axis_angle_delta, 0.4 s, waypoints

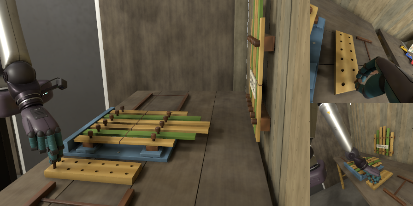R 394 -243 50, 0 0 -100, 82 -57 0, 8, tips 16 35 124, 23 59 125, 6 57 126, -10 40 59, -21 40 54. Base. Camera 837 -834 362, -25 93 -26, 97 25 -5

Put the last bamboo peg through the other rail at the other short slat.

position: 0.1 0.1 3.5; gripper: 0.0; thumb: -0.1 1.0 -0.3; index: 0.0 -0.5 -0.2; middle: 0.0 -0.6 -0.3; ring: 0.0 0.1 -0.2; little: 0.0 0.1 -0.3
